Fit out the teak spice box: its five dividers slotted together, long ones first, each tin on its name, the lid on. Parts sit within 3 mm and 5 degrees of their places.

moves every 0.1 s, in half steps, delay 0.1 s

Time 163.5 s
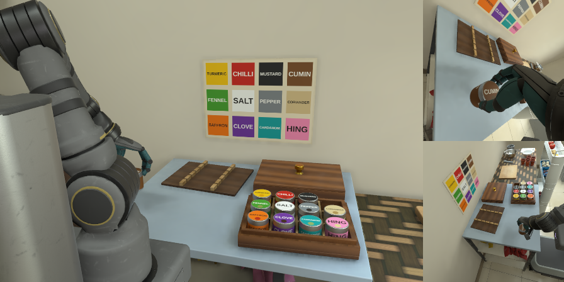C518 R445591468499600499591501542043t513510605i518565605m503566605e426502388

R641500547502496501500
R645500530502496499500
R648500518
R648500503501496498500
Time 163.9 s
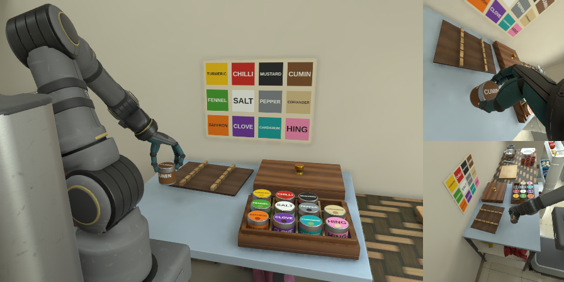C518 R468591474500600499590501544043t513510605i518565605m503566605e430503396

R648500495
R647500483500498500500
R645500474502498501500
R643500461502496501500
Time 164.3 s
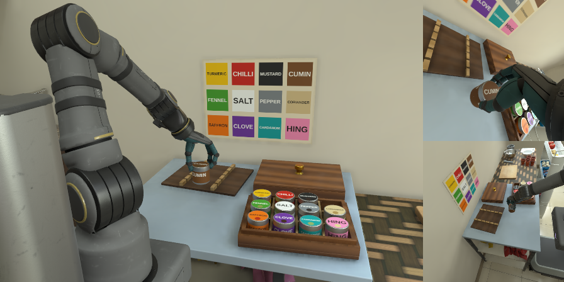C518 R489591473500600499589501545043t513510605i518565605m503566605e435502400

R639500451
R634498440501496498500
R629498432
R625498425500496500500
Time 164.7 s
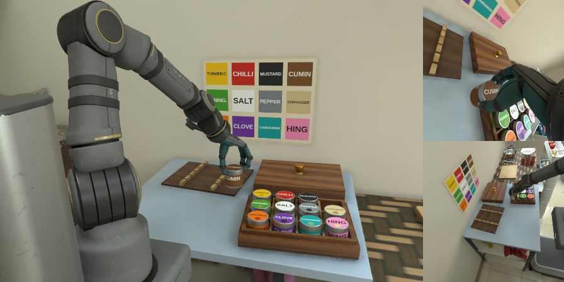C518 R511591465500600500588501547043t513510605i518565605m503566605e446501401

R624500421500496500500
R627498426500496500500
R631498435501496498500
R638500453501496498500
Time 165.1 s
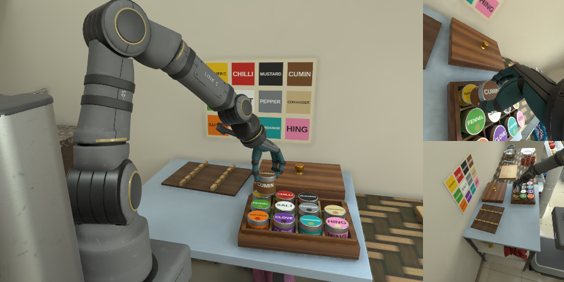C518 R531591452499600499587501549043t513510605i518565605m503566605e457501398

R643502467500496500500
R646504480500496500500
R641506489500496500500
R624508493
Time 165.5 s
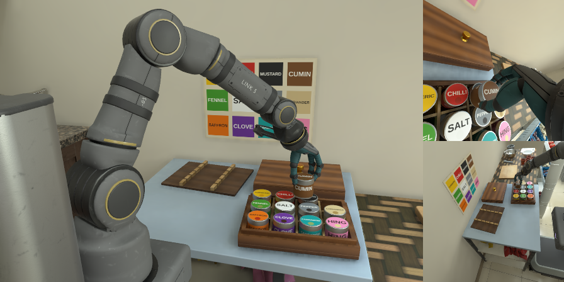C518 R557592447499600499586501551043t513510605i518565605m503566605e476507400

R599508495
R561506495501498498500
Rt502515498m500496499
hold
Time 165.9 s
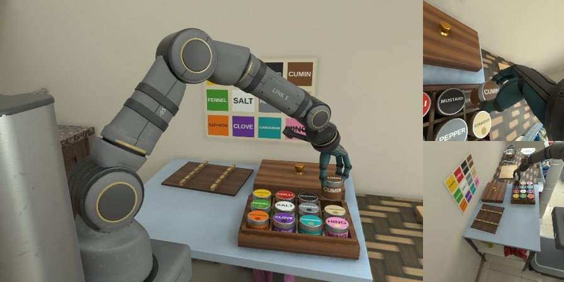C518 R570593446500600499585501552043t513510605i518565605m503566605e485513402

R502500501
hold
hold
R499516502
R499536504
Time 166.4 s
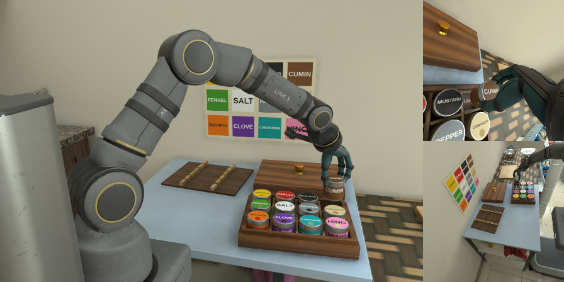C518 R571593446500600499585500552043t514510605i518566605m503566605e485513402

R499556504
R499566502
R500562500t500515498
R500548500
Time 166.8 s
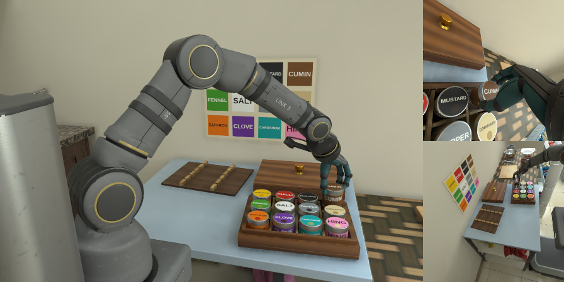C518 R570601447500600499585501552043t514510605i518566605m503566605e487516403

R499528502
hold
R500504500
hold
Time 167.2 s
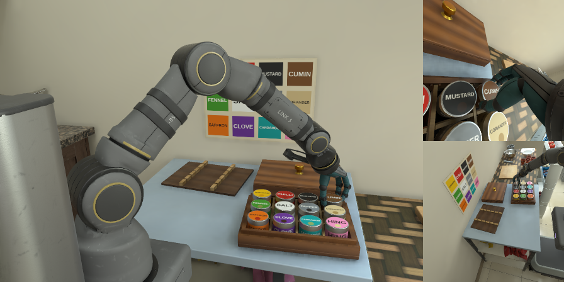C518 R570607447500600499585501552043t513510604i518566605m503566605e490518403

hold
hold
hold
R498498499
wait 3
R500502500t500511499i499493499m501497500
Rt500504500i500498500m500499500
Rt500499500i500501500m500501500
Rt500499500i500501500m500501500
Rt500498500i500502500m500502500
R500498500t500498500i500502500m500503500
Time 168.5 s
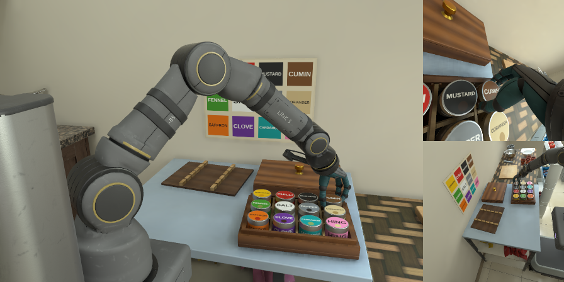C518 R570607447500600499585500552048t513507605i518568606m503568605e490518403

R500478500t500495500i500507500m500506500
R498456506t500495500i500508500m500507500
R496448532500498500500
R492456562500494500500t500499500
R488474594500490500500i499500500
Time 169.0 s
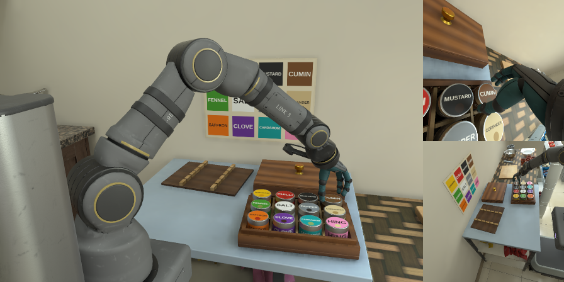C518 R570601449500600499585500553060t513503605i518576606m503575605e487516404

R487488614500488500500
R484496624500488500500
R483498628500488500500
R483500628502488501500
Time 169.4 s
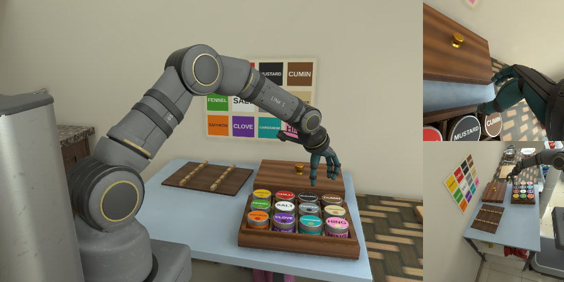C518 R568599465500600499582501557060t513503605i518576606m503575605e487520411

R483502628502488501500
R484502626502488499500
R485504620502488499500
R488504602502490499500
